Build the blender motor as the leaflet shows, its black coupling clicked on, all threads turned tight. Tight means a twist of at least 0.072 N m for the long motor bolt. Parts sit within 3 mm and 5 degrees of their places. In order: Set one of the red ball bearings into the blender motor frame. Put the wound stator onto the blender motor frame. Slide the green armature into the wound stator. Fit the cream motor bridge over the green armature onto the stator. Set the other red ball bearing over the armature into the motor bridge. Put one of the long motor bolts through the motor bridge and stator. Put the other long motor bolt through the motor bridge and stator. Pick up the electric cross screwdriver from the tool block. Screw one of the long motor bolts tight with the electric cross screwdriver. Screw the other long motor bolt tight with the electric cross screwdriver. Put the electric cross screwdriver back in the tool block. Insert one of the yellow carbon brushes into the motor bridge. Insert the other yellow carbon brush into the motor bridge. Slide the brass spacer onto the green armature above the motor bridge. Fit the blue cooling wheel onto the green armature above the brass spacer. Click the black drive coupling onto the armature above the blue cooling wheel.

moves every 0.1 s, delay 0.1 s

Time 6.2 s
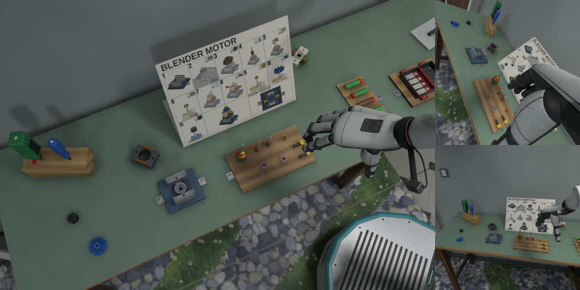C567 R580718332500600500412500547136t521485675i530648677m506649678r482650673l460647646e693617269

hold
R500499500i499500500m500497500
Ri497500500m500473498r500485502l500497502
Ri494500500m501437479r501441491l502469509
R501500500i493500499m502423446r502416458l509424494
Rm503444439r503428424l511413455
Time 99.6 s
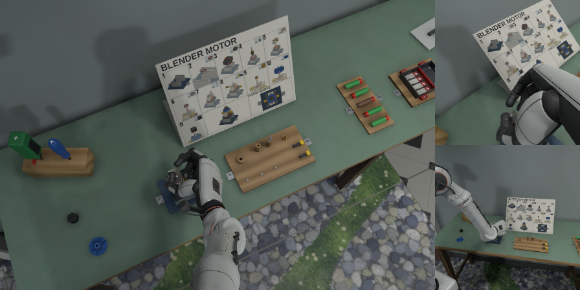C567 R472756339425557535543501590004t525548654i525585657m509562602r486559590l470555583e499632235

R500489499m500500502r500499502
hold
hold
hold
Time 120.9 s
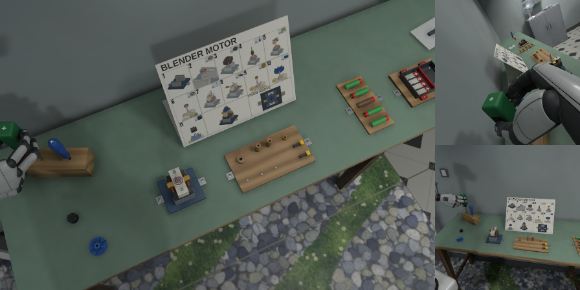C567 R374722348499544590600499502035t521538676i533594678m509595677r486559581l469559573e422670232

R538476478498502497500
R545483480498503497500
R548486481498504497500
R549488482499505498500
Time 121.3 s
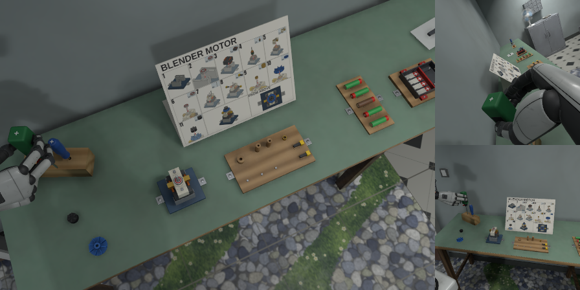C567 R390712339502546589600494501035t521538676i533594678m509595677r486560580l469559572e432650225

R549490483499506499500
R550491484499506500500
R550492485500506500500
R551492485501507500500
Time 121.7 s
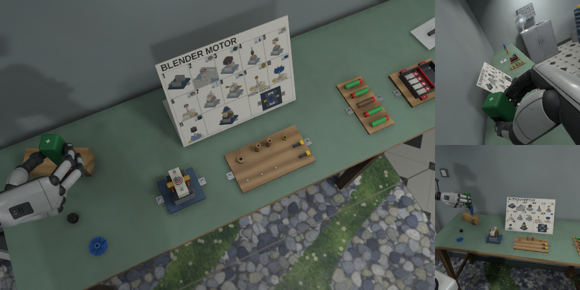C567 R412708332508547588600494495035t521538676i533594678m509595677r486560580l469559572e445637220

R550493486501508501500
R550494487501508501500
R550495488501508501500
R550496488501508501500
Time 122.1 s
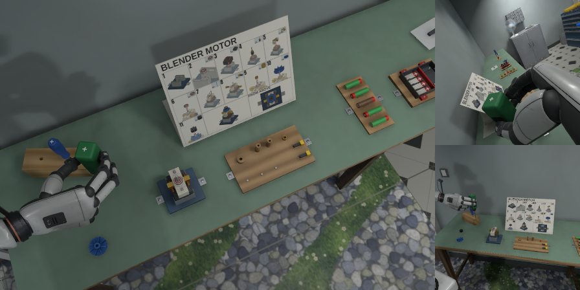C567 R434706326515546588599495485035t521538676i533594678m509595677r486560580l469559572e456629215

R551497489501509502500
R551498490502510502500
R552500491502510501500
R550502493501510501500
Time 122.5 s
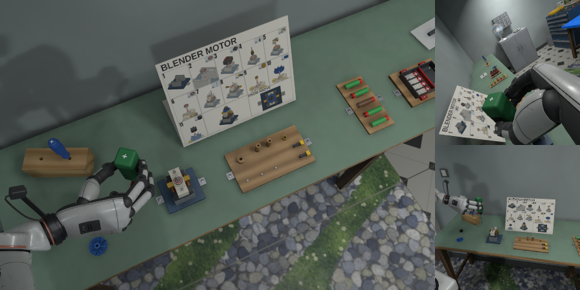C567 R456705322524544586596499474035t521538676i533594678m509595677r486560580l469559572e465624210

R548503496501511501500
R540507500501510500500
R530511505500509500500
R519513507500506499500
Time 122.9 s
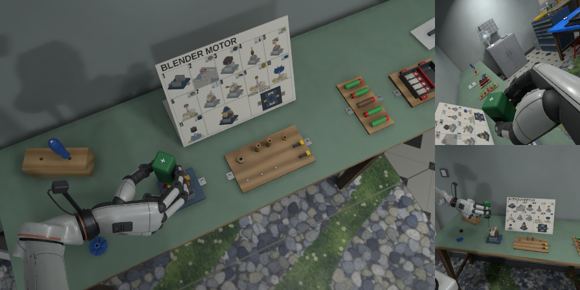C567 R474707321534543584593500463035t521538676i533594678m509595677r486560580l469559572e471622211

R508513506500503499500
R502509502
R500504500
hold
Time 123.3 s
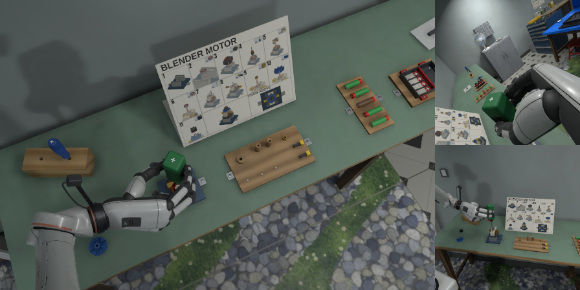C567 R479713323539543581590499457035t521538676i533594678m509595677r486560580l469559572e469625216

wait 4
R501499500
R500500501
hold
R501500500
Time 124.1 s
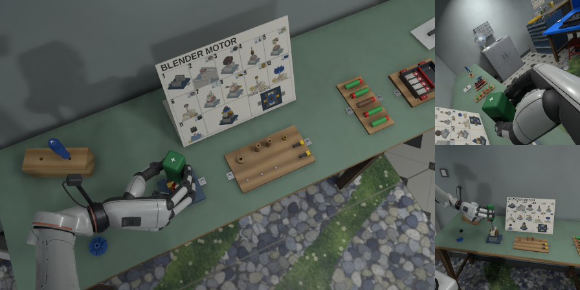C567 R479713324539543581590499457035t521538676i533594678m509595677r486560580l469559572e468625217

R501500499
R501501499
R501501499
R501501499
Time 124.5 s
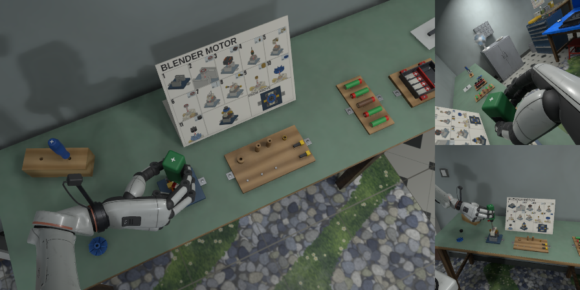C567 R479714324539543581590499457035t521538676i533594678m509595677r486560580l469559572e468625217

R501501498
R501501498
R501501499
hold
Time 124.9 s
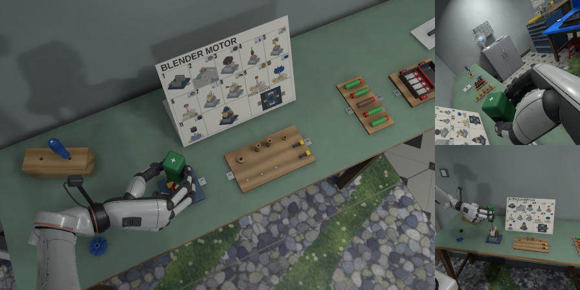C567 R479715324539543581590499457035t521538676i533594678m509595677r486560580l469559572e467626218

R501499499
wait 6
R501500499
R501502499
hold
R501502499
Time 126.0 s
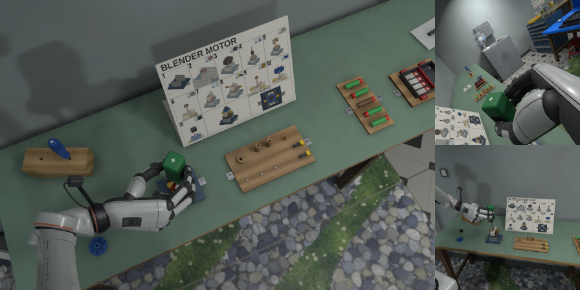C567 R479715324539543582591499457035t521538676i533594678m509595677r486560580l469559572e467626218

R501503499
hold
hold
hold
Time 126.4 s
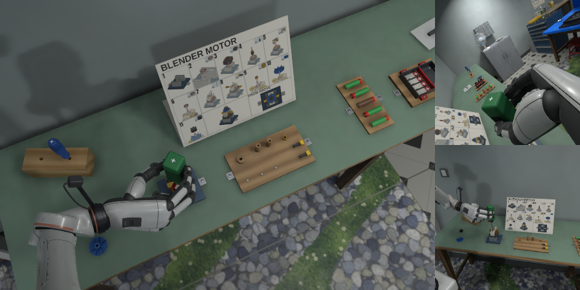C567 R479715324539543582591499458035t522538676i534594678m509595677r486560580l469559572e467626218

R501503500
R501503500500501500500
hold
R501503499
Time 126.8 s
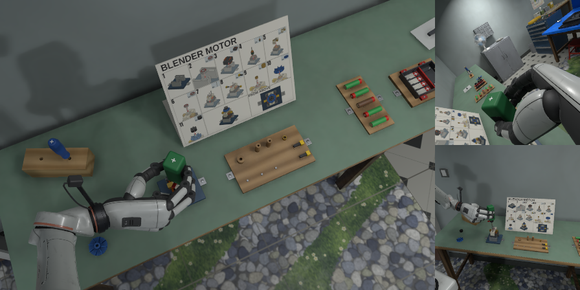C567 R479715324539543581590499457035t522538676i534594678m509595677r486560580l469559572e467626219

hold
hold
hold
R501503500
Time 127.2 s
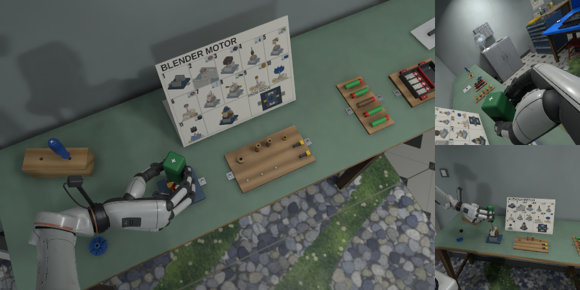C567 R479715324540543581590499457035t522538676i534594678m509595677r486560580l469559572e467626219

hold
hold
R501503499500501501500
hold
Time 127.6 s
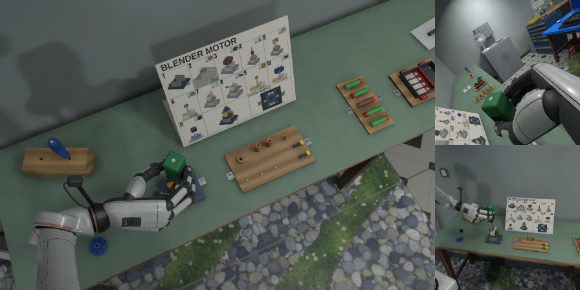C567 R479716324540543581590499457035t522538676i534594678m509595677r486560580l469559572e467626219

hold
R501503500
hold
hold
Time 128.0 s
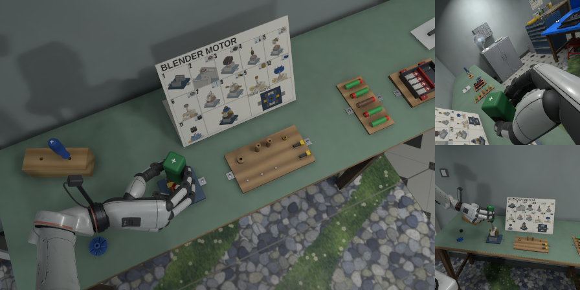C567 R479716324540543581590499456035t522538676i534594678m509595677r486560580l469559572e467626219

hold
hold
R501503499
hold
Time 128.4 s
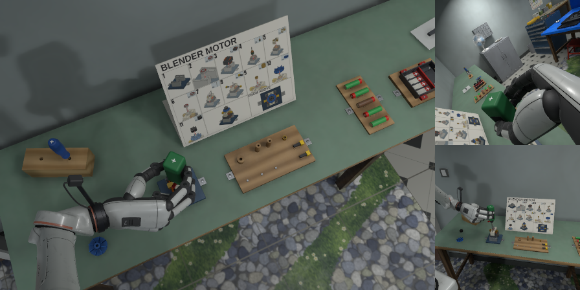C567 R479716324540543581590499456035t522538676i534594678m509595677r486560580l469559572e467626219

R501503500
hold
R501503500499501501500
hold
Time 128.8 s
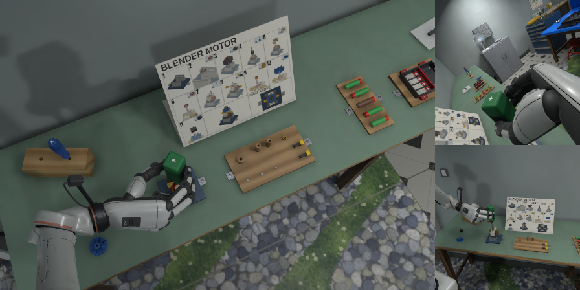C567 R479716324540543581590499456035t522538676i534594678m509595677r486560580l469559572e467627219

hold
R501503499
hold
hold
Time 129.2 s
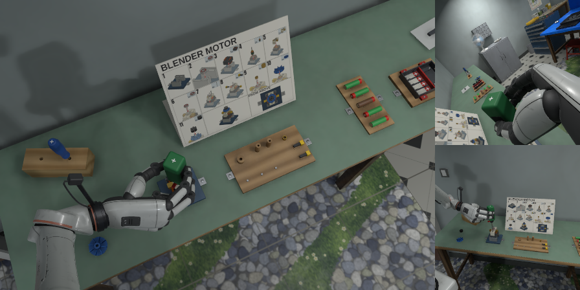C567 R479716324541543580590499456035t522538676i534594678m509595677r486560580l469559572e466627219

hold
hold
R501503499
hold
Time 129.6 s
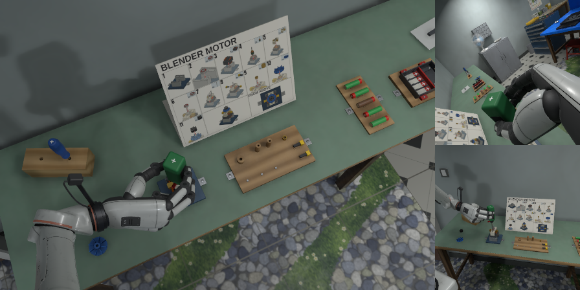C567 R479716324541543580590499456035t522538676i534594678m509595677r486560580l469559572e466627219

R501503499500501500500
hold
R501503500
hold
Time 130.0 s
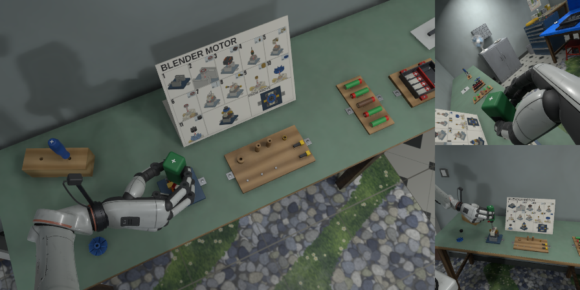C567 R479716324541543580589498455035t522538676i534594678m509595677r486560580l469559572e466627220

hold
R501503499
hold
hold
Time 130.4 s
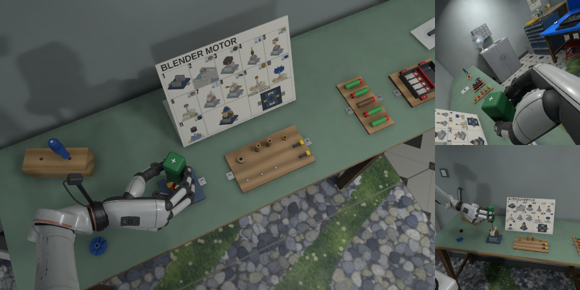C567 R479716324541543580589498455035t522538676i534594678m509595677r486560580l469559572e466627220

hold
hold
hold
R501503499500501501500
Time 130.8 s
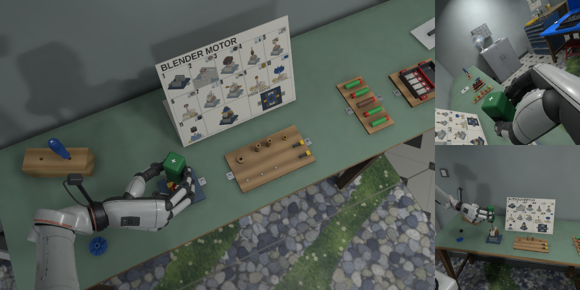C567 R479716324541543580589498455035t522538676i534594678m509595677r486560580l469559572e466627220

hold
hold
hold
Rt505541485i497475492m499478491r500501499
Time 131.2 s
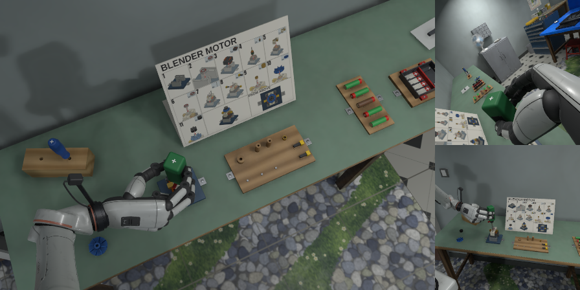C567 R479716324541543580589499455035t521539676i534595678m509596678r486560580l469559572e466627220

hold
Rt505539486i496473491m498475489
hold
hold
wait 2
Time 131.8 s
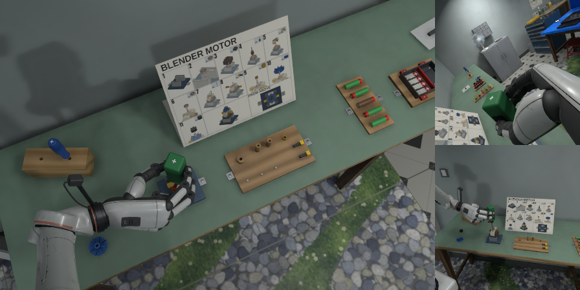C567 R478716324540543581590499456035t521540676i534596679m509597679r486561579l469559572e466627219

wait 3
R502501499500501500500
R502499499500499500500t506539486
R503498499500498501500
R503498499500498500500
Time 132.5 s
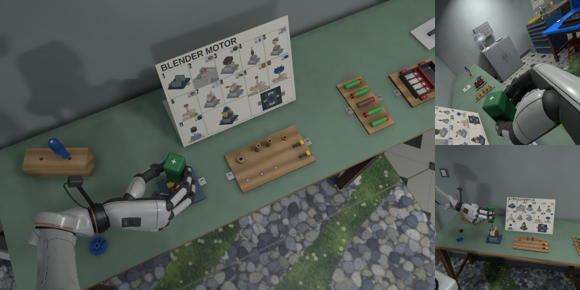C567 R478716324539543582591499458035t520540676i534596679m508597678r486561579l469559572e467626218

R502496499500499500500
R501493499
R501486499
R500476501
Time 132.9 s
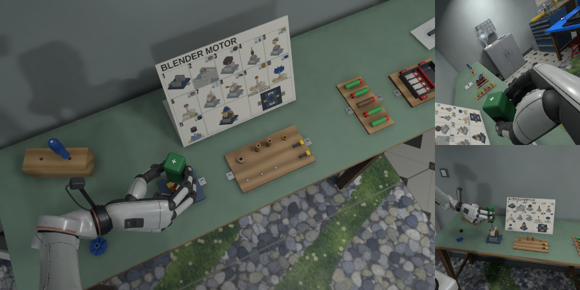C567 R479716324536544582592500460035t520539676i533595679m508596678r486561579l469559572e468625217

R497471506500501500500t505543484i497476492m500480492
R493471515501502500500
R491485523
R490502526501501499500
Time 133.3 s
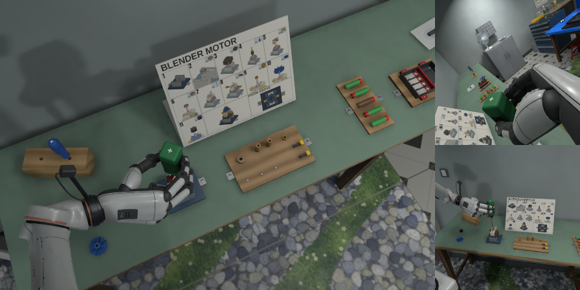C567 R477705327537543582591500459035t520538676i533594678m508595678r486561579l469559572e470624215

R492515520502501499500
R496520510
R499517502501500500500
R500513499
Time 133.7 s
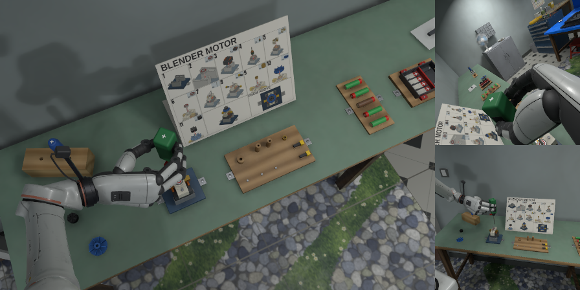C567 R473709336540542582590499457035t520538676i533594678m509595678r486561579l469559572e464630224

hold
R501501499
hold
hold
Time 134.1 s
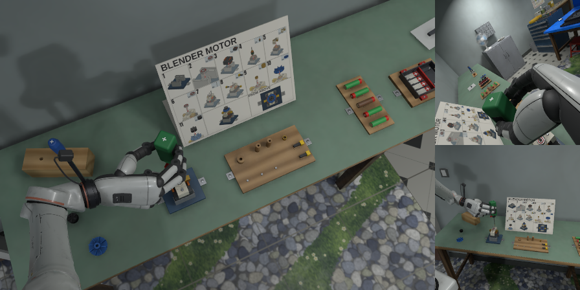C567 R473713336540542582590499457035t520538676i533594678m509595678r486561579l469559572e463631226

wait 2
R501499498
hold
R500499499
hold
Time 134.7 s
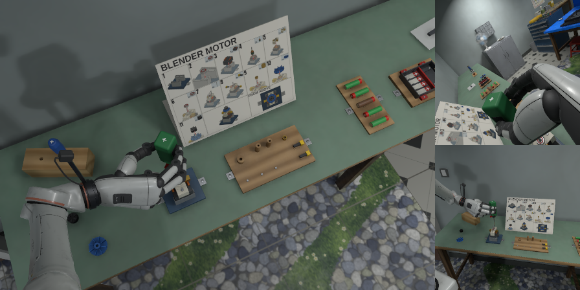C567 R473713336539542582590500457035t520538676i533594678m509595678r486561579l469559572e463631226

hold
R500499500
R498499501
hold
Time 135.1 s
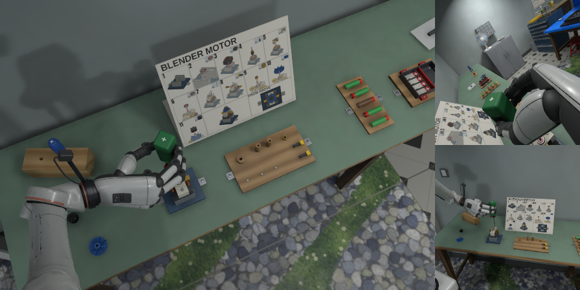C567 R473713337539542582590499457035t520538676i533594678m509595678r486561579l469559572e463631226

hold
hold
hold
R501500498
R501501498
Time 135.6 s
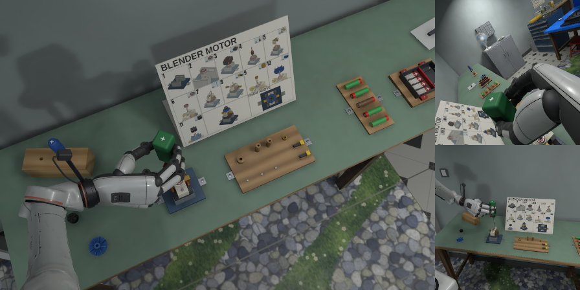C567 R472713337539542582590499457035t520538676i533594678m509595678r486561579l469559572e463631226

R501501499
R501501499
R501501499
R501501499
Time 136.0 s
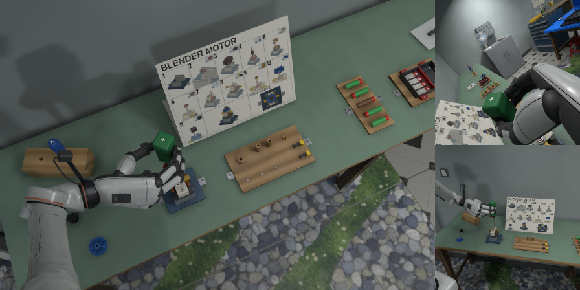C567 R472715337539542582590499457035t520538676i533594678m509595678r486561579l469559572e462632226

R501501499
R501501499
hold
R501498499
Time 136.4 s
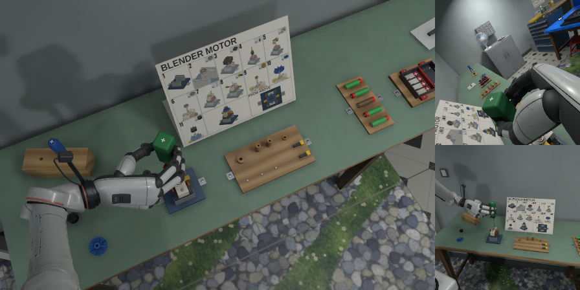C567 R472715337539542582590500457035t520538676i533594678m509595678r486561579l469559572e462632227

hold
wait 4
R501499499
R501501499
R501503498
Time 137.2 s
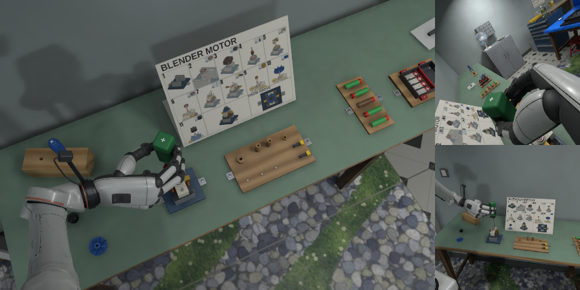C567 R472715337539542582590499457035t520538676i533594678m509595678r486561579l469559572e462632227

R501503498
R501503499
hold
R501504499499501501500
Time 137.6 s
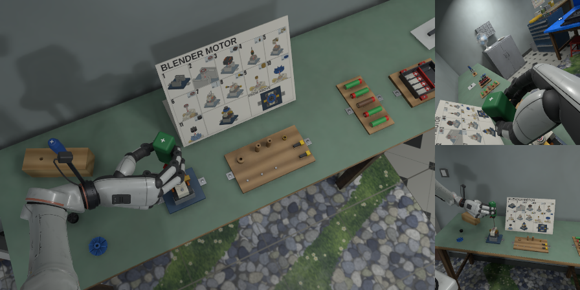C567 R472715337540541582590499457035t521538676i533594678m509595678r486561579l469559572e462632227

hold
hold
R502503499
hold
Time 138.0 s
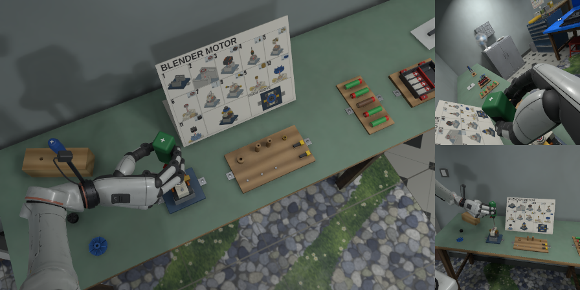C567 R472715337540542581590499456035t521538676i533594678m509595678r486561579l469559572e462632227

hold
R501503499
R501504499t504543483i498477492
hold
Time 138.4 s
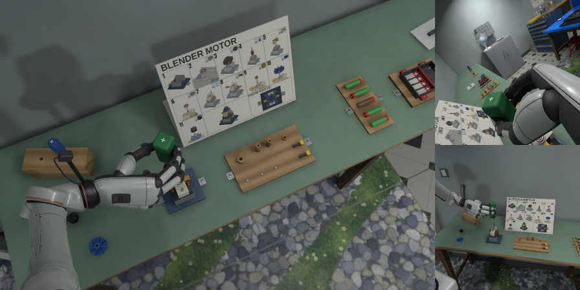C567 R472715337540542581590499456035t521538676i533594678m509595678r486561579l469559572e462632227

hold
R501503499500501501500
hold
hold
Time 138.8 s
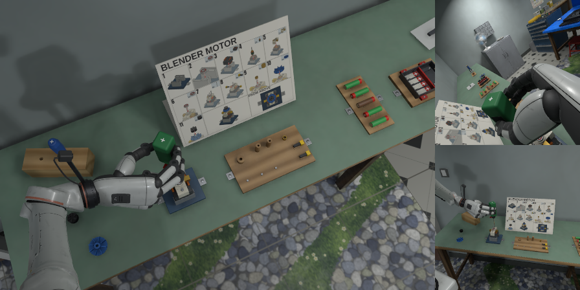C567 R472716337540542581590500456035t521538676i535594678m509595678r486561579l469559572e462632228

R502503498
hold
R502504499
hold
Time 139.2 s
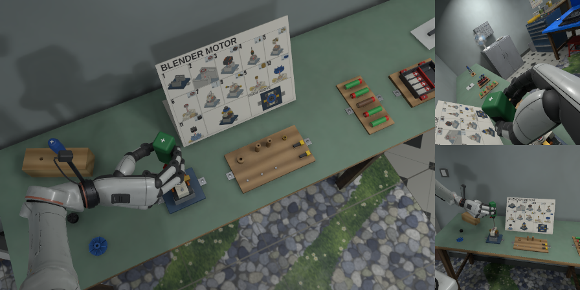C567 R472716337540542581590500456035t521538676i535594678m509595678r486561579l469559572e462632228

hold
hold
hold
R501503499500501500500
